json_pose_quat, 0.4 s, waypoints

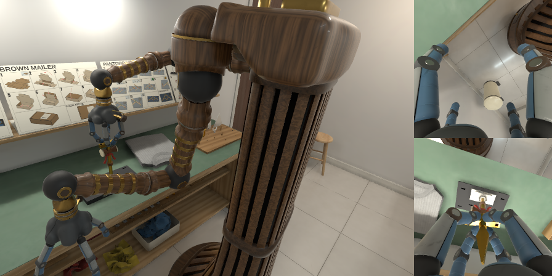R 569 224 262, 0 0 -100, 63 78 0, 18, tips 0 -20 177, 14 -2 175, -7 17 176, -18 3 177. L 306 550 67, 0 0 -100, 0 -100 0, 195, tips 0 110 179, 110 0 179, 0 -110 179, -110 0 179. Base. Camera -283 774 791, 47 -76 -45, -82 -56 10
{"right": {"position": [0.569, 0.224, 0.262], "rotation": [0.002, -0.334, -0.943, 0.000], "gripper": 0.018, "thumb": [0.000, -0.020, 0.177], "index": [0.014, -0.002, 0.175], "middle": [-0.007, 0.017, 0.176], "ring": [-0.018, 0.003, 0.177]}, "left": {"position": [0.306, 0.550, 0.067], "rotation": [0.000, -1.000, 0.000, 0.001], "gripper": 0.195, "thumb": [0.000, 0.110, 0.179], "index": [0.110, 0.000, 0.179], "middle": [0.000, -0.110, 0.179], "ring": [-0.110, 0.000, 0.179]}, "base": [0.000, 0.000, 0.000]}

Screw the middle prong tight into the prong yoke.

{"right": {"position": [0.570, 0.223, 0.265], "rotation": [0.003, -0.331, -0.944, 0.000], "gripper": 0.017, "thumb": [0.000, -0.021, 0.177], "index": [0.015, -0.002, 0.175], "middle": [-0.007, 0.018, 0.176], "ring": [-0.019, 0.003, 0.177]}, "left": {"position": [0.305, 0.550, 0.067], "rotation": [0.001, -1.000, 0.000, 0.001]}}
